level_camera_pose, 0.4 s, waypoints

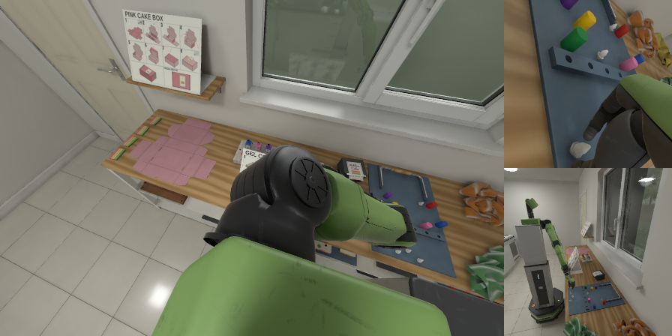R 584 822 145, 12 96 -25, 89 0 45, 14, tips 15 26 124, 15 67 125, 6 43 74, -10 40 66. Base. Head -72 56. Camera 1603, 0 83 56, 100 0 0
R646706286512596475589500545014t500500500i500500500m500500500r500500500 B500500500 E500500

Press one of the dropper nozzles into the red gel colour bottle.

R646706287512596475589500545011t500504500i500496500m500501500
